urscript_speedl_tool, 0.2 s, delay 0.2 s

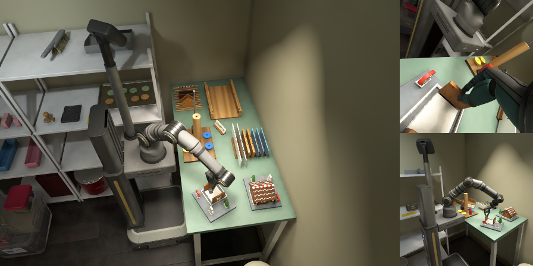R 39 1313 765, -2 100 2, -51 -3 86, 0, tips 13 31 105, 14 47 106, 5 38 54. Base. Camera 2243, -1 77 64, 100 1 0

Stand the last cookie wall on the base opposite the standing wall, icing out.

speedl(in_tool([0.002, 0.000, 0.021, 0.00, 0.00, 0.00]), a=5)
rq_move(255)
set_thumb([0.000, 0.000, 0.000])
set_index([0.000, 0.000, 0.000])
set_middle([0.000, 0.000, 0.000])
set_base([0.000, 0.000, 0.00])
